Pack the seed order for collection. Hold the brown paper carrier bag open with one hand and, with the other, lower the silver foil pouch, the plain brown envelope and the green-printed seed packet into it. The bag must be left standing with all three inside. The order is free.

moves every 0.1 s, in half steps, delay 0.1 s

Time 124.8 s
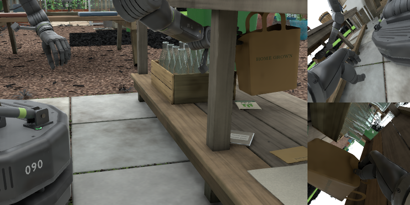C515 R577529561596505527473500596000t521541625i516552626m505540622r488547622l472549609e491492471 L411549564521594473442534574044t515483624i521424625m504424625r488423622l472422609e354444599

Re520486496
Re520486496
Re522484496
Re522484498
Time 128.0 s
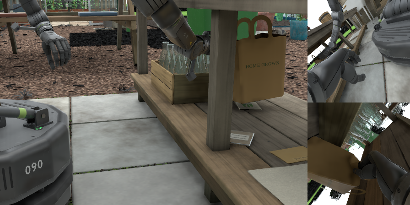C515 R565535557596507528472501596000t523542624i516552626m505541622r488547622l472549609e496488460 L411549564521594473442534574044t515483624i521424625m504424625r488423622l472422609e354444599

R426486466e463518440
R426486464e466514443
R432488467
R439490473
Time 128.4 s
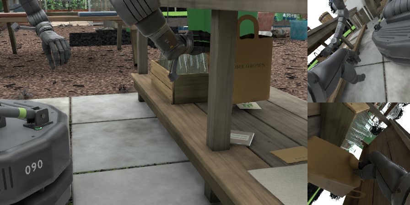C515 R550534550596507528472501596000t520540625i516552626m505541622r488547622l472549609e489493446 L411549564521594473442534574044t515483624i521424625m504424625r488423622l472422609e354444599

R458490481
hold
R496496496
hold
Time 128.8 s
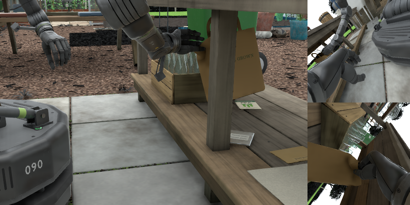C515 R541532546596507528471501596000t520540625i517553626m505541622r488547622l472549609e483494440 L411549564521594473442534574044t515483624i521424625m504424625r488423622l472422609e355444599

hold
R477494489500502500500
R451492477
R424492464502504502500
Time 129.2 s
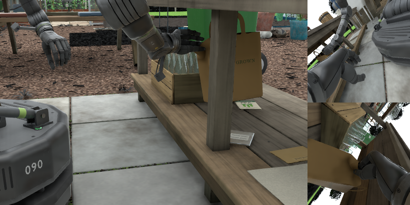C515 R540532545596507528472501596000t520540625i517553626m505541622r488547622l472549609e483494439 L411549564521594473442534574044t515483624i521424625m504424625r488423622l472422609e355444599

R413488457502504500500e453504453
R404492452500504502500e448502447
R404492450498504504500e448498449
R404496450499504506500
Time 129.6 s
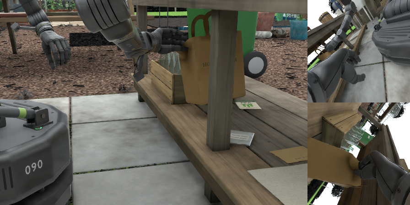C515 R523531537596508526474500597000t520540625i517552626m505541622r488547622l472549609e473495430 L411549564521594473442534574044t515483624i521424625m504424625r488423622l472422609e354444599

R402494451499502506500
R404496450499502506500
R408496452499502506500
R415496457499502506500
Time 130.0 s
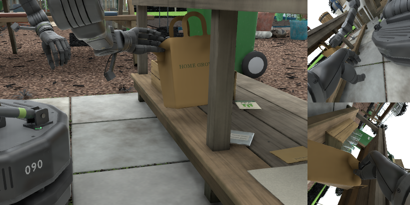C515 R504531527596513524476500597000t520540625i517552626m505541622r488547622l472549609e462494419 L411549564521594473442534574044t515483624i521424625m504424625r488423622l472422609e355444599

R425496462498502504500e465488472
R436496467
R451496473500502502500
R470498483
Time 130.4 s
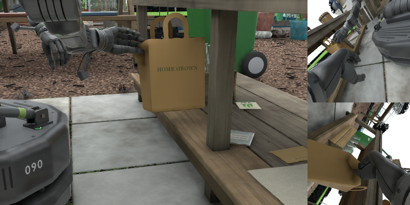C515 R488530520596516523477500597000t520540625i517552626m505542622r488547622l472549609e454491413 L411549564521594473442534574044t515483624i521424625m504424625r488423622l472422609e355444599

hold
hold
hold
hold
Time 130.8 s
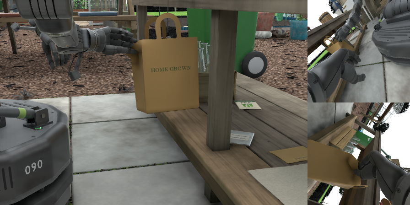C515 R484530518596517522478500597000t520540625i517552626m505542622r488547622l472549609e452490411 L411549564521594473442534574044t515483624i521424625m504424625r488423622l472422609e355444599

hold
hold
hold
hold
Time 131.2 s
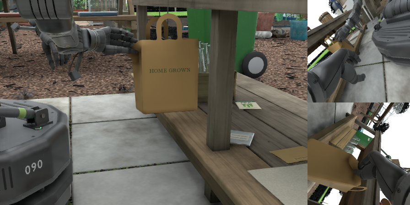C515 R485530518596517522478500597000t520540625i517552626m505542622r488547622l472549609e452490411 L411549564521594473442534574044t515483624i521424625m504424625r488423622l472422609e355444599

R493498491497500510500
R486498481494500521500
R479498472493500529500
R478498466494500533500
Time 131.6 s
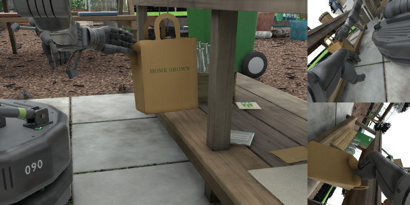C515 R483531516595524522478500597000t520540625i517552626m505541622r488547622l472549609e451489409 L411549564521594473442534574044t515483624i521424625m504424625r488423622l472422609e355444599

R476498464492500537500
R474498465490500537500
R474498467492500537500e538470476
R474500467492500537500e564468481
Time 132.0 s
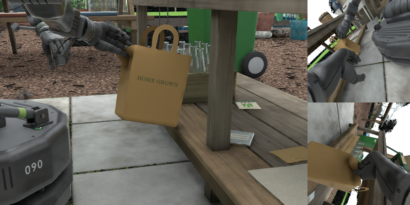C515 R478531510586547520478500597000t520540625i517552626m505541622r488547622l472549609e451483403 L411549564521594473442534574044t515483624i521424625m504424625r488423622l472422609e355444599

R476502466492500537500e579468487
R480508468490500537500e582470495
R487518473490500537500e587472504
R494526481490500537500e588474514
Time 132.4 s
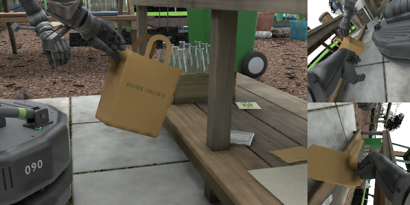C515 R473533503571569517477500597000t520540625i517552626m505541622r488547622l472549609e465476399 L411549564521594473442534574044t515483624i521424625m504424625r488423622l472422609e355444599

R498534484490502537500e587474523
R500540484490500539500e585472527
R502540484492500537500e582468529
R502540484492500537500e576468530
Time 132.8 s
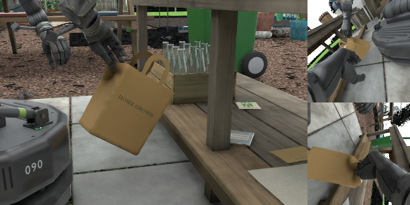C515 R471541499550586511478500597000t520540625i517552626m505541622r488547622l472549609e482470403 L411549564521594473442534574044t515483624i521424625m504424625r488423622l472422609e355444598

R502538486492500537500e570468532
R500540484490500539500e564470535
R500536486492500537500e565470543
R501534488492500533500e566470551
